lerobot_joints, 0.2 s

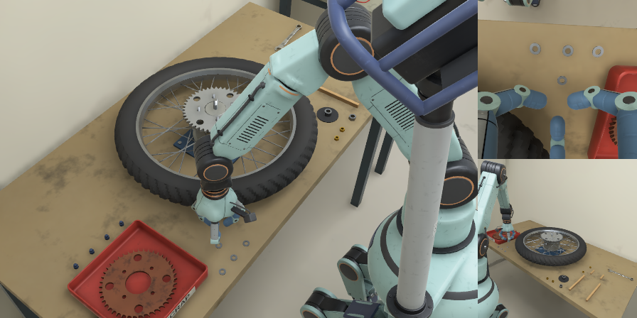R joints -42 25 112 -12 36 -16, 318 302 62, 0 -1 -100, 39 92 0, 27, tips 0 -22 133, 18 11 133, -18 11 133. Torso joints 194. Base. Camera -168 777 1083, 44 -49 -75, -76 -66 -1
{"j1.pos": -41.5, "j2.pos": 24.8, "j3.pos": 111.5, "j4.pos": -12.3, "j5.pos": 36.4, "j6.pos": -16.3, "grip.pos": 19, "thumb_x.pos": 0.0, "thumb_y.pos": -22.2, "thumb_z.pos": 133.0, "index_x.pos": 18.4, "index_y.pos": 10.8, "index_z.pos": 132.6, "middle_x.pos": -18.0, "middle_y.pos": 10.8, "middle_z.pos": 132.6, "t1.pos": 193.7, "forward.pos": 0.0, "left.pos": 0.0, "turn_left.pos": 0.0}

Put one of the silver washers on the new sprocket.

{"j1.pos": -42.1, "j2.pos": 27.6, "j3.pos": 112.2, "j4.pos": -13.9, "j5.pos": 32.7, "j6.pos": -11.5, "grip.pos": 18, "thumb_x.pos": 0.0, "thumb_y.pos": -21.6, "thumb_z.pos": 132.3, "index_x.pos": 17.5, "index_y.pos": 10.8, "index_z.pos": 132.6, "middle_x.pos": -17.8, "middle_y.pos": 10.2, "middle_z.pos": 132.5, "t1.pos": 193.7, "forward.pos": 0.1, "left.pos": 0.1, "turn_left.pos": 0.0}
